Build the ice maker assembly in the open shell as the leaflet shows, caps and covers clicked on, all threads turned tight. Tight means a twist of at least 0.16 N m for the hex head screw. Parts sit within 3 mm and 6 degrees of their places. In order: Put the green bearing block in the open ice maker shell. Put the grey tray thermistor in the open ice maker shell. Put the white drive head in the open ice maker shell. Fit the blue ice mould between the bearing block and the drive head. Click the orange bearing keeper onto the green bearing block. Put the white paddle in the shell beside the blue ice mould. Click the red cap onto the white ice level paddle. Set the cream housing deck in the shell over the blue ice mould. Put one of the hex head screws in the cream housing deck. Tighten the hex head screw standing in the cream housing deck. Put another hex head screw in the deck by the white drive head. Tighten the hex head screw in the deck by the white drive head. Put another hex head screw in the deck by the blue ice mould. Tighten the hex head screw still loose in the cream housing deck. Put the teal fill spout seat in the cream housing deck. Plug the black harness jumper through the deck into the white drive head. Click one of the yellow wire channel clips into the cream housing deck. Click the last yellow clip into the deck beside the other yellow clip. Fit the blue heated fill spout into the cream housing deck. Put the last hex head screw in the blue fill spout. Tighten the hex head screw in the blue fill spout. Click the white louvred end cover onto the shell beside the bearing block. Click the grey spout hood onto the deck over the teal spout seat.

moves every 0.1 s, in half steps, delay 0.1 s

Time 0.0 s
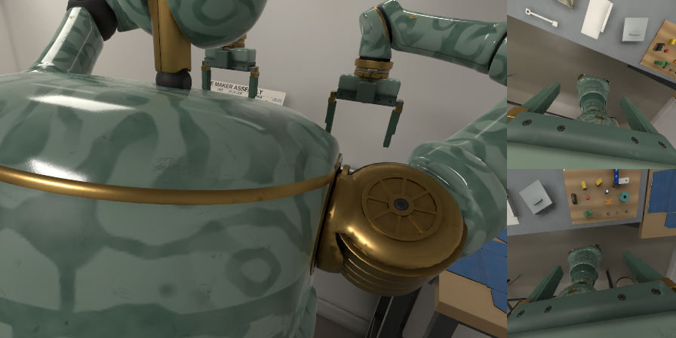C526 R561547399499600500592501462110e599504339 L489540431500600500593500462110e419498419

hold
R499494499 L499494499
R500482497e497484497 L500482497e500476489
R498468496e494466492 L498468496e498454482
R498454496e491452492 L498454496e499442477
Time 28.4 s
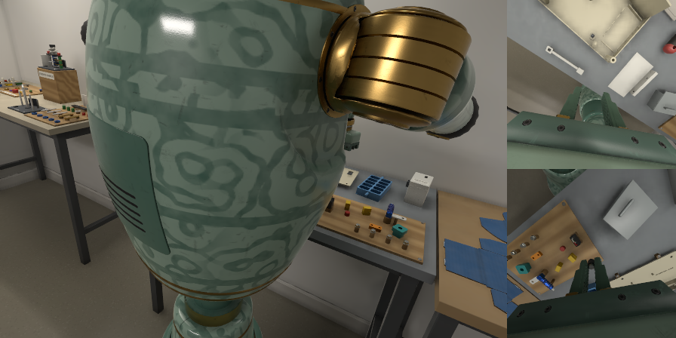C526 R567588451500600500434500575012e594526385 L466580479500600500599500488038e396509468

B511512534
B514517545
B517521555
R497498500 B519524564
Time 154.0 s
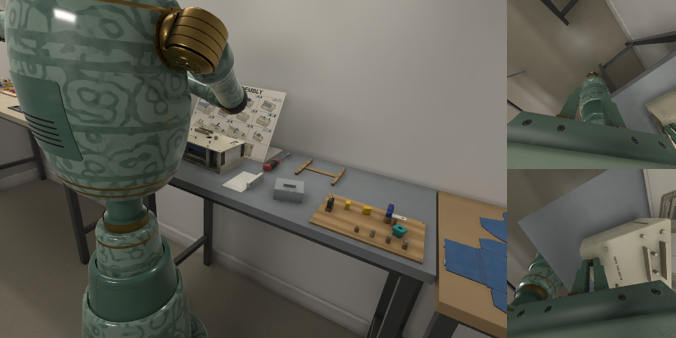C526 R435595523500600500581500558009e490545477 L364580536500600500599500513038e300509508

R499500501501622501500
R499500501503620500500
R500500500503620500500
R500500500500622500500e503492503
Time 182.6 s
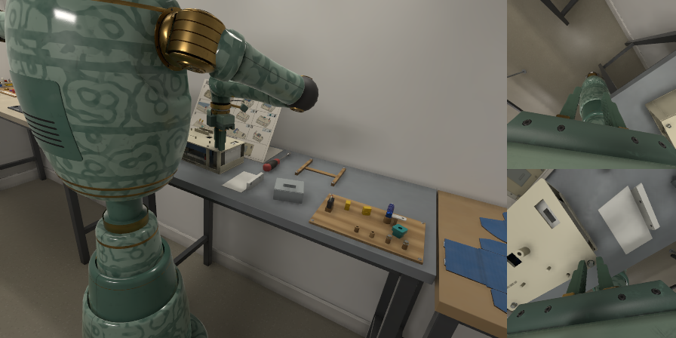C526 R479594493500600500561500421019e537534450 L364580537500600500599500513038e300509508

R500498500500408500500e497514494
R500498500500384500500
R499500499500380500500
R500500500500378500500
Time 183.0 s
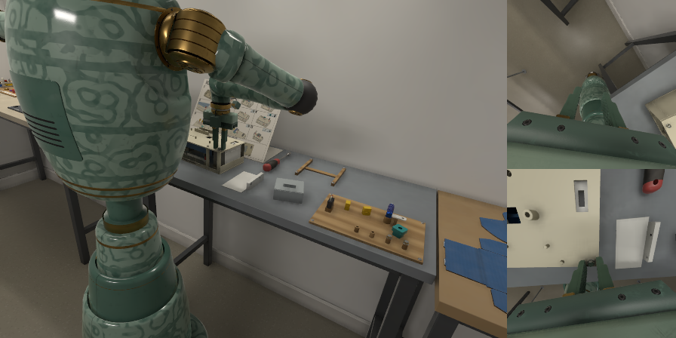C526 R479594493500600500600501494019e536537449 L364580536500600500599500513038e300509508

R499500499500378500500e495516493
R499500499500378500500
R500500500501378499500
R500500500501378499500
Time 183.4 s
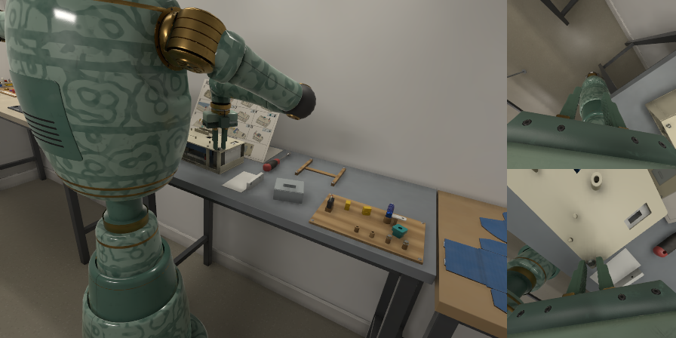C526 R479594493500600501568500573019e535539448 L364580536500600500599500513038e300509508

R500498500500378500500e495516493
R501498499500380500500
R501500499500380500500
R499500499501378499500e494516495
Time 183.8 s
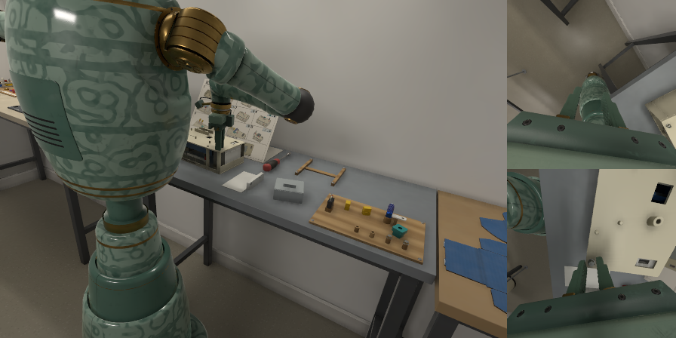C526 R479594493499600500488500599019e534542446 L364580536500600500599500513038e300509508

R499500499501378499500
R499500499500380500500
R500498500500380500500e493516493
R500500500500378500500
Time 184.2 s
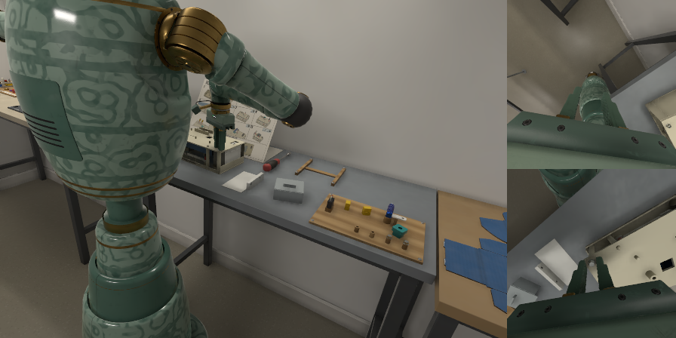C526 R479594493499600500416499555019e533545445 L364580537500600500599500513038e300509508

R500500500501378499500
R500500500501378499500e493516493
R500498500500378500500
R499500499500380500500
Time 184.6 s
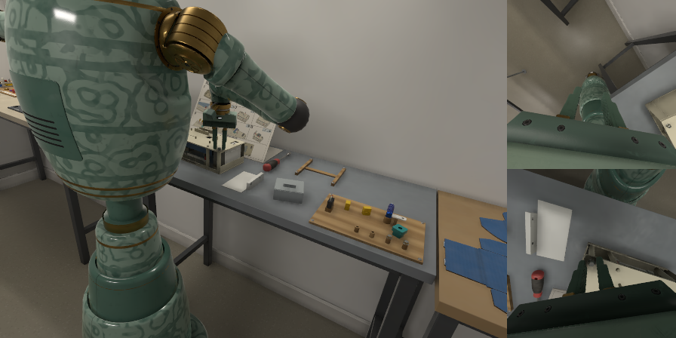C526 R479594493500600500402500481019e531548444 L364580537500600500599500513038e300509508

R500500500500380500500e488520492
R500500500500378500500
R500498500500386500481
R499500499500428500500
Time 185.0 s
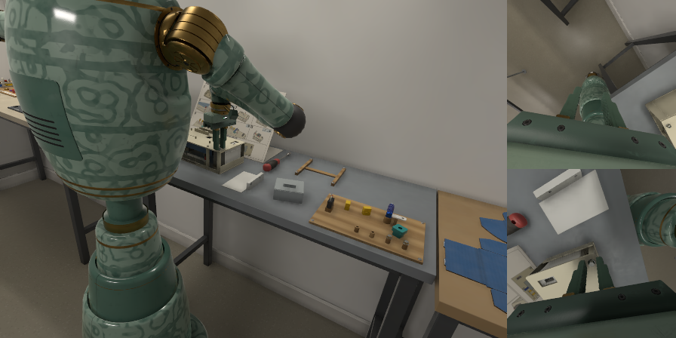C526 R479594493500600500449500414009e529552443 L364580536500600500599500513038e300509508

R500498500500472500500
hold
R500500500501508501500
R500500500501548501500
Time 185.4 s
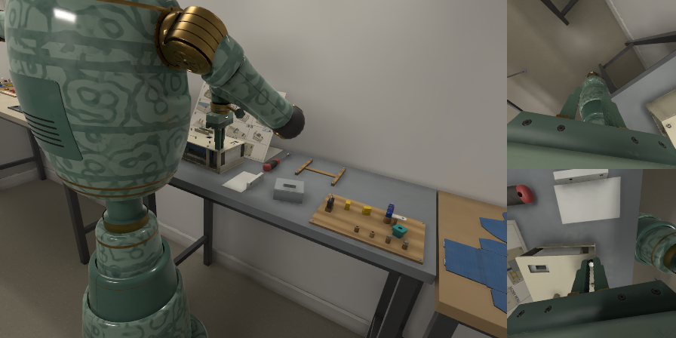C526 R479594493499600500459500409009e529552443 L364580536500600500599500513038e300509508

R500500500500592500500e507492504
R501500499500616500500
R501500499500622500500
R501500499500622500500e507484507
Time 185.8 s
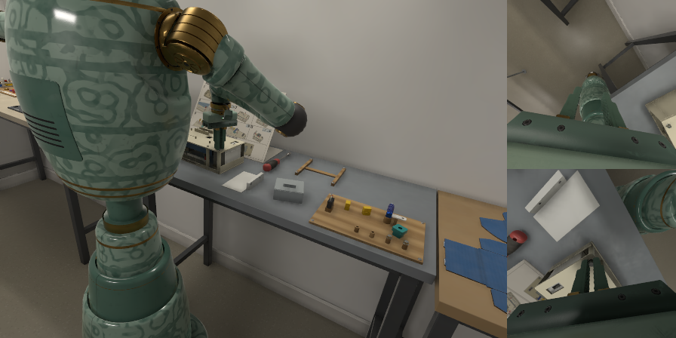C526 R479594493499600501404500472009e531549444 L364580537500600500599500513038e300509508

R501500499500620500500
R500500500500620500500
R501500499499622501500e505484507
R501500499499622501500
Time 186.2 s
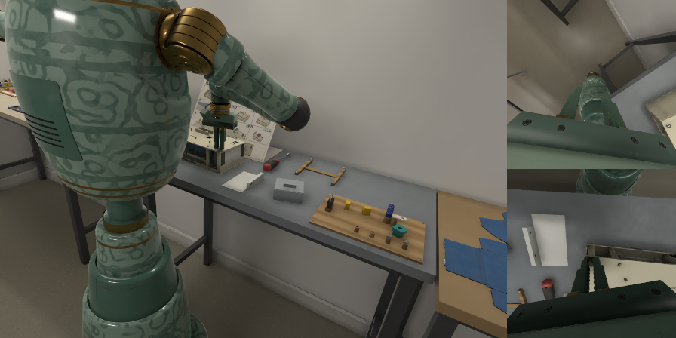C526 R479594493499600501411499545009e533546445 L364580536500600500599500513038e300509508

R501500499500622500500
R501500499500622500500e505486507
R501500499500622500500
R501500499499620501500
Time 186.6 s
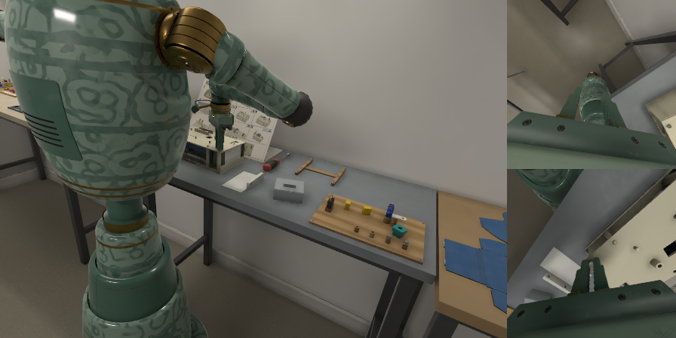C526 R479594493500600501489499599009e534543446 L364580537500600500599500513038e300509508

R501500499499622501500e505486507
R501500499500622500500
R501500499500622500500
R501500499499620501500e502490504
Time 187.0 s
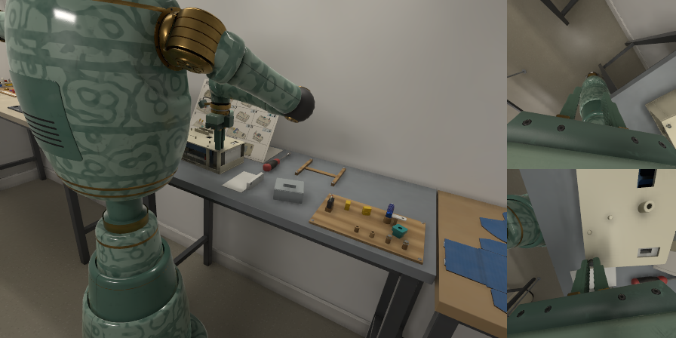C526 R479594493500600501569500573009e535540447 L364580537500600500599500513038e300509508

R501500499499620501500
R501500499500622500500
R501500499500622500500
R501500499499622501500e502490504
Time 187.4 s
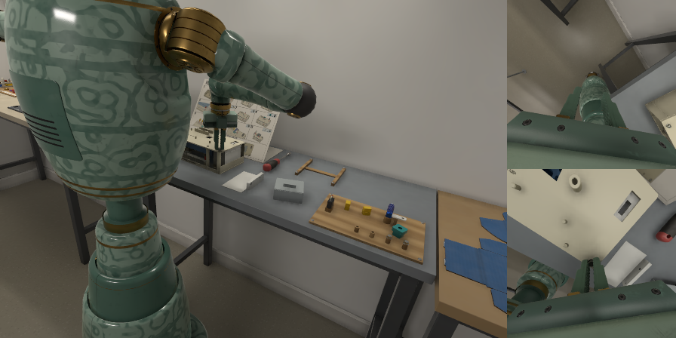C526 R479594493500600501600500505009e536537448 L364580537500600500599500513038e300509508

R501500499499622501500
R501500499500622500500
R501500499500612500500
R501500499500572500500
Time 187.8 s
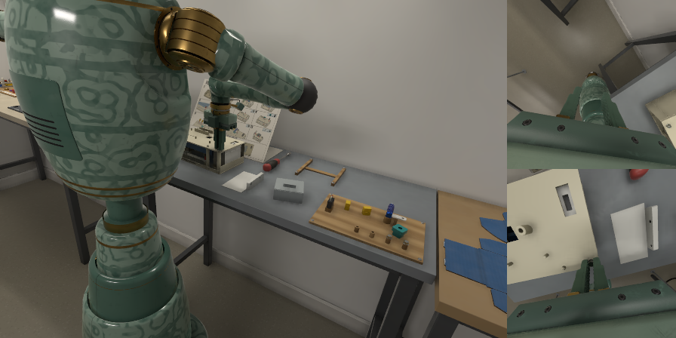C526 R479594493499600500564501423009e536534450 L364580537500600500599500513038e300509508

R501500499500528500500
hold
hold
R501500499500500500510
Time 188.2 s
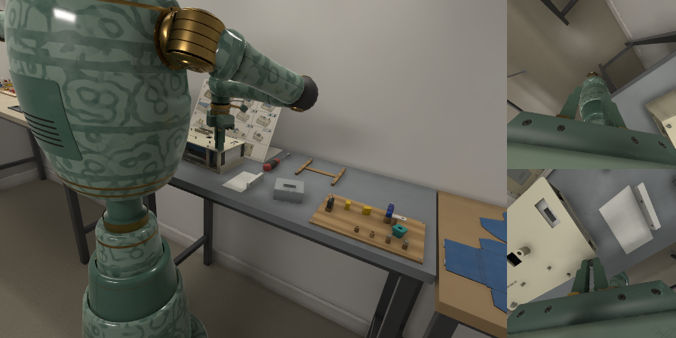C526 R479594493499600500560501420009e536534450 L364580537500600500599500513038e300509508

hold
hold
hold
R500498500500492500500
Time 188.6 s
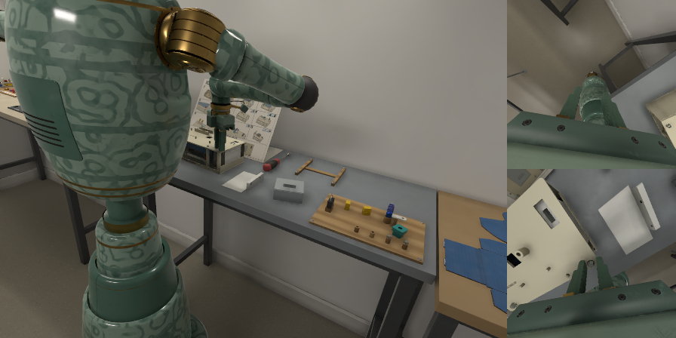C526 R479594493500600500559501420019e537534450 L364580536500600500599500513038e300509508

R500498500500450500500e497512497
R500498500500406500500
R499500499500384500500
R499500499501380499500
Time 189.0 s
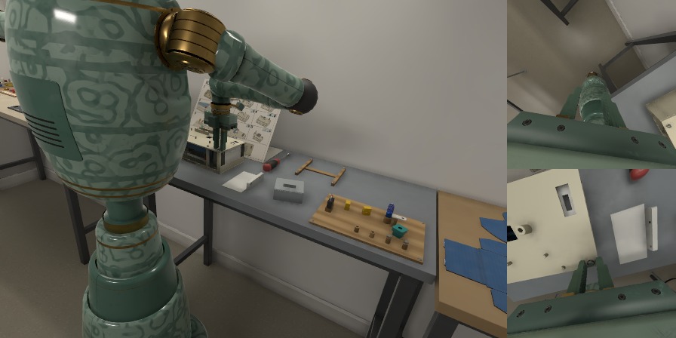C526 R479594493499600500596501473019e536536449 L364580537500600500599500513038e300509508

R500500500501378499500e495516493
R500500500500378500500
R500500500500378500500
R500500500500378500500e496514496
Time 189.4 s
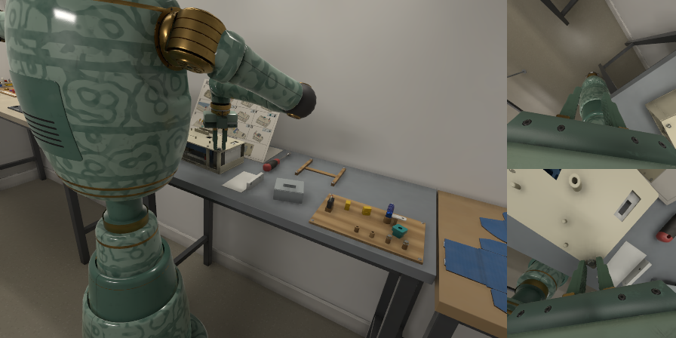C526 R479594493499600501582500557019e535539448 L364580536500600500599500513038e300509508

R499500499500380500500
R500498500501380499500
R500498500501378499500e494514495
R500500500501378499500
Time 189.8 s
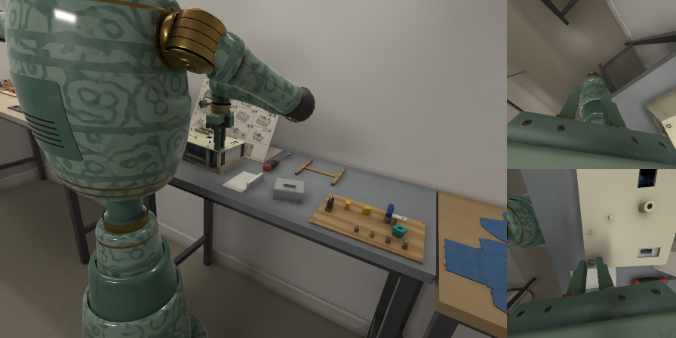C526 R479594493499600501521500598019e534542447 L364580537500600500599500513038e300509508

R500500497500380500500
R501500499500380500500e494514495
R500500500500378500500
R500500500501378499500
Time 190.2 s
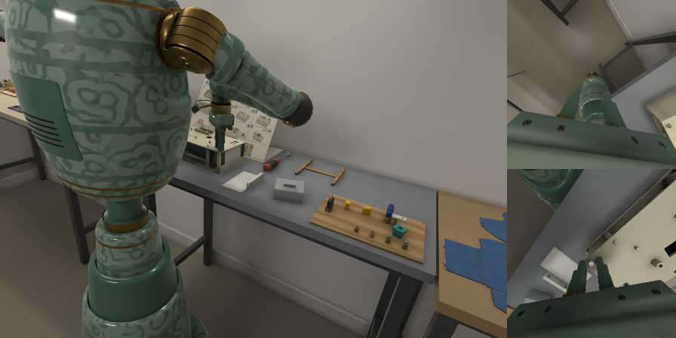C526 R479594493499600500438499579019e533545446 L364580536500600500599500513038e300509508

R499498499501378499500e491516495
R499498499501378499500
R499500499500378500500
R500500500500380500500e490518493
